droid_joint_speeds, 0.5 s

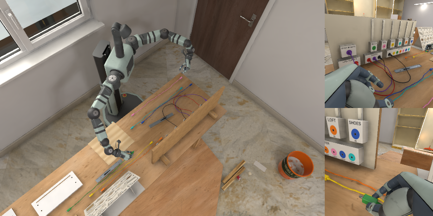R joints 91 101 53 65 3 -43 -50, 354 -629 48, 33 58 -74, 87 -49 0, 3, tips 13 27 104, 13 48 105, 5 37 58, -8 34 52. L joints 95 43 83 61 55 -59 -76, 539 172 199, -54 -57 -62, -74 68 1, 15, tips 12 -20 104, 13 -59 105, 6 -36 62, -8 -34 55. Torso joints 711. Base. Camera 675 -1149 1892, -10 47 -88, 96 29 5

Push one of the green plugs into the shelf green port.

[0.03, 0.15, 0.72, 0.82, 0.75, 0.70, -0.02, 1.00, 0.000, 0.007, -0.002, 0.002, -0.007, -0.004, 0.000, 0.000, -0.005, 0.000, 0.002, -0.007, 0.00, 0.00, 0.00, 0.00, 0.00, 0.00, 0.00, 0.82, 0.000, 0.000, 0.000, 0.000, 0.000, 0.000, 0.000, 0.000, 0.000, 0.000, 0.000, 0.000, 0.000, 0.000, 0.000, 0.000]
